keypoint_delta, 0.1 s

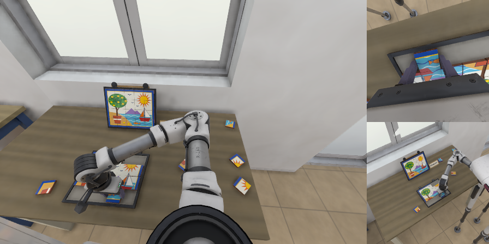R -280 610 191, 0 100 -2, -100 0 7, 58. Base. Camera 635, 0 71 70, 100 0 0

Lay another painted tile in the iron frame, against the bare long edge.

R500500500508500499492500501
